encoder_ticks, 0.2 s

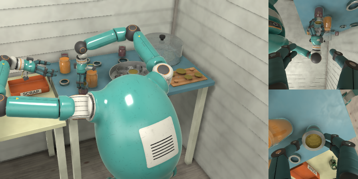R joints 137 39 -94 94 111 -77 -59, 471 30 85, 1 0 -100, -75 66 -1, 54, tips 0 -36 145, 12 35 146, -12 35 146. L joints 79 95 -40 98 -15 74 14, 462 212 248, -10 -93 -35, 99 -10 -1, 91, tips 0 55 145, 12 -54 146, -12 -54 146. Torso joints 373. Base. Camera -911 686 1058, 67 -50 -55, -57 -82 5
3604,2488,975,3118,3312,1175,1382,54,0,-36,145,12,35,146,-12,35,146,2943,3133,1590,3161,1879,2888,2210,91,0,55,145,12,-54,146,-12,-54,146,373,0,0,2048

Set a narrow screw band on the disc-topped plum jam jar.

3625,2481,934,3121,3331,1206,1672,39,0,-1,132,12,7,139,-12,6,139,2944,3132,1591,3159,1879,2890,2211,92,0,55,145,12,-54,146,-12,-54,146,372,0,0,2048
